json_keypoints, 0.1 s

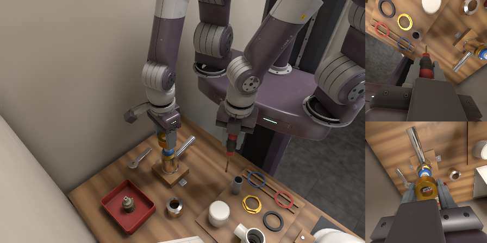R 355 -158 187, 2 0 -100, 26 96 1, 47. L 265 11 206, 0 0 -100, 30 -96 0, 29. Base. Camera 681 169 725, -55 -44 -71, -60 80 -3
{"right": {"points": [352.8, -158.7, 307.4, 345.8, -190.9, 187.2, 363.5, -125.9, 187.6]}, "left": {"points": [264.0, 11.2, 325.8, 271.8, -12.1, 205.8, 257.3, 34.6, 205.7]}, "base": [0.0, 0.0, 0.000]}

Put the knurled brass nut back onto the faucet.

{"right": {"points": [349.2, -160.6, 307.7, 342.7, -188.5, 187.7, 357.2, -133.1, 187.7]}, "left": {"points": [263.9, 11.2, 326.1, 267.5, 1.6, 206.1, 261.6, 20.7, 206.0]}, "base": [-0.1, 0.0, 0.000]}
